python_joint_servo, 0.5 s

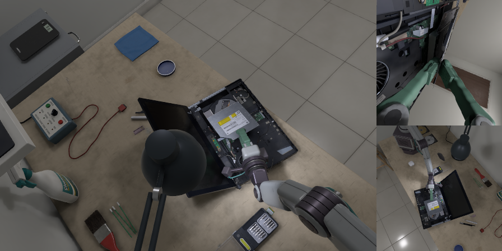R joints 48 85 77 32 -54 -100, 348 -534 795, 23 -91 -34, 8 -33 94, 0. Camera 372 -196 1590, 17 -42 -89, -98 -3 -17
arm.servo_j([0.845, 1.485, 1.337, 0.564, -0.946, -1.747])
arm.gripper.move(0.000)

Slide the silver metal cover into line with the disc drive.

arm.servo_j([0.850, 1.446, 1.362, 0.566, -0.922, -1.752])
